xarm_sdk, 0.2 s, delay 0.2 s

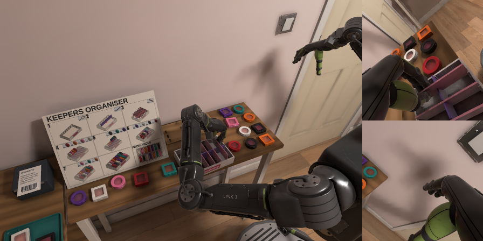R 450 -333 1077, 0 0 -100, 100 0 0, 96, tips 15 -12 123, 21 106 124, 4 106 125, -13 107 122, -28 104 102. L 473 116 844, -1 -7 -100, 15 99 -7, 0, tips 15 -40 124, 23 -53 125, 6 -53 125, -10 -43 56, -22 -42 51. Base. Camera -24 613 1621, 61 -39 -69, -54 -84 -1
right.set_servo_cartesian([450.3, -333.0, 1077.3, -179.9, -0.1, 90.0])
right.set_gripper_position(850)
right.move_thumb(14.9, -11.9, 123.1)
right.move_index(21.1, 105.6, 124.2)
right.move_middle(3.9, 106.2, 125.3)
right.move_ring(-12.6, 106.7, 121.6)
right.move_little(-28.2, 104.3, 102.2)
left.set_servo_cartesian([473.3, 116.2, 844.2, -176.0, 0.0, 171.3])
left.set_gripper_position(0)
left.move_thumb(14.5, -39.6, 124.1)
left.move_index(22.9, -53.4, 125.0)
left.move_middle(5.9, -53.2, 125.1)
left.move_ring(-10.0, -43.2, 55.8)
left.move_little(-22.1, -41.9, 50.5)
base.move(0.0, 0.0, 0.0)

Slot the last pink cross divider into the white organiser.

right.set_servo_cartesian([450.3, -333.0, 1077.3, -180.0, 0.0, 90.0])
left.set_servo_cartesian([473.1, 116.8, 833.1, -176.0, 0.1, 171.3])
left.move_thumb(15.3, -50.3, 120.0)
left.move_index(22.3, -48.3, 123.0)
left.move_middle(5.4, -47.8, 122.1)
left.move_ring(-10.1, -43.5, 55.8)
left.move_little(-21.4, -41.1, 51.2)
base.move(0.1, -0.1, 0.0)
